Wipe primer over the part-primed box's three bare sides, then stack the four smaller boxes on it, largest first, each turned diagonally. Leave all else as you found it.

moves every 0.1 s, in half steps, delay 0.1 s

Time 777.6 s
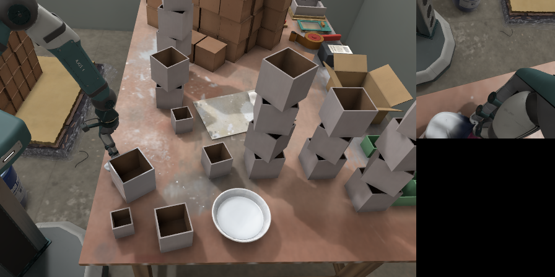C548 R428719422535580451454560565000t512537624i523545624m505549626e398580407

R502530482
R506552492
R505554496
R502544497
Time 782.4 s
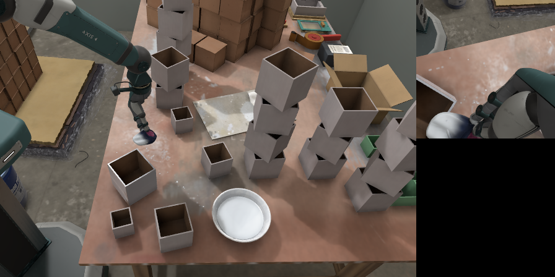C548 R457686424528580447462560570000t512537624i523545624m505549626e399571395

R537502477501564498500
R537502477500564500500
R539504476500564500500
R537504474500564500500
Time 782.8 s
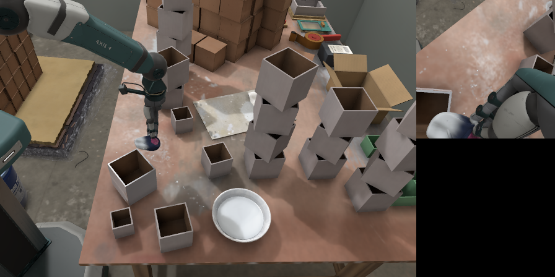C548 R465686419501580440499560580000t512537624i523545624m505549626e405576393

R537502474501564498500
R537502474501564498500
R538504473500562500500
R536504472500562500500
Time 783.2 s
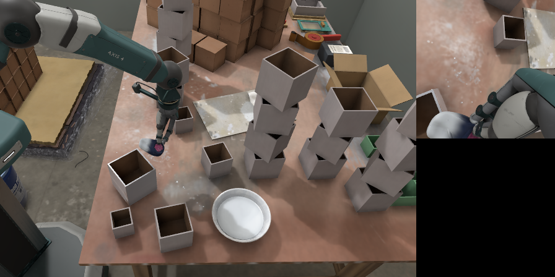C548 R472687414472580447537560571000t512537624i523545624m505549626e410580389

R533504474500560500500
R520502485501538498500
R507500493
hold
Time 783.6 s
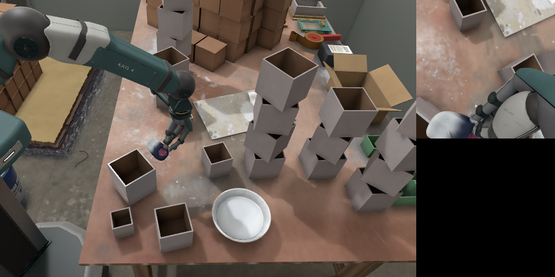C548 R478688409454580462561560551000t512537624i523545624m505549626e414584386

hold
hold
hold
hold
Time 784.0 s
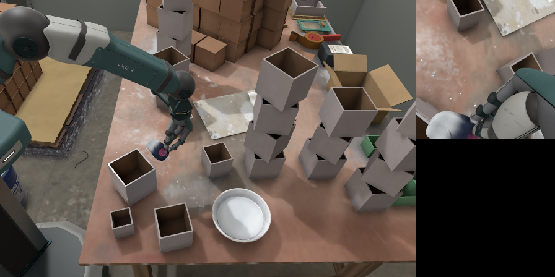C548 R478688409454580462562560551000t512537624i523545624m505549626e414584386

hold
R502496504499484502500
R504490508499470504500
R507488512498464506500
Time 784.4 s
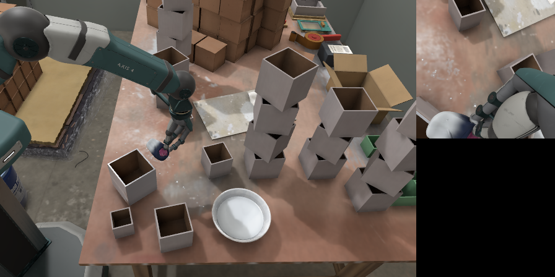C548 R478687409455580460559560554000t512537624i523545624m505549626e414584386

R508488510499462504500
R507488507499462504500
R506488509499464504500
R506488509499464504500
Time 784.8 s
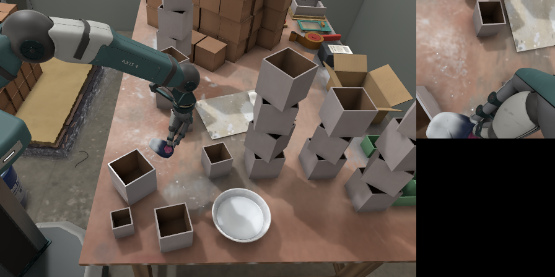C548 R480685411466578448540562567000t512537624i523545624m505549626e415587388

R506488509501464506500
R506488509500464507500
R507488507501464506500
R507488507501464506500
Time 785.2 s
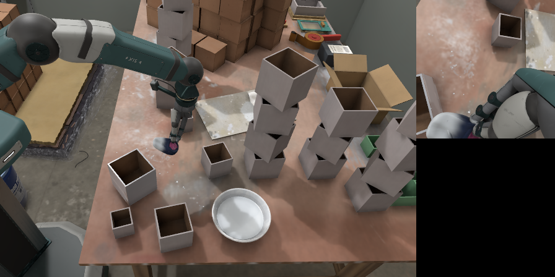C548 R482682413478577440518564575000t512537624i523545624m505549626e416590390

R505486506501464506500
R504488508501464506500
R504488508501464506500
R505488506501462506500
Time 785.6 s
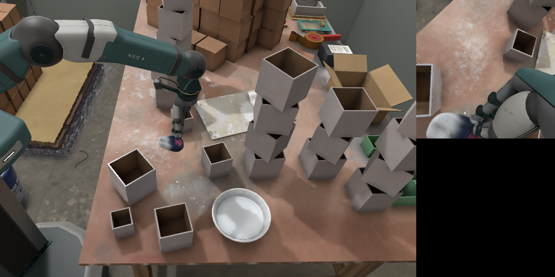C548 R484679414492577436494563577000t512537624i523545624m505549626e416592392

R507488507503462507500
R507486507503464507500
R505488506503464507500
R505488506503464507500
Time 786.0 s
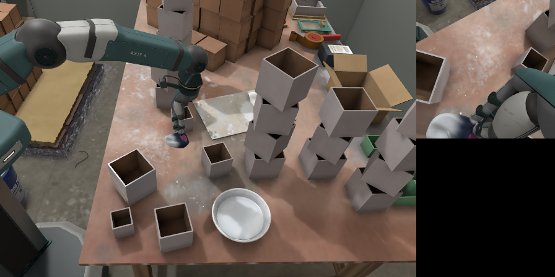C548 R486677416506578438470561573000t512537624i523545624m505549626e417594393

R507488505503468507500
R505492503502480504500
hold
hold
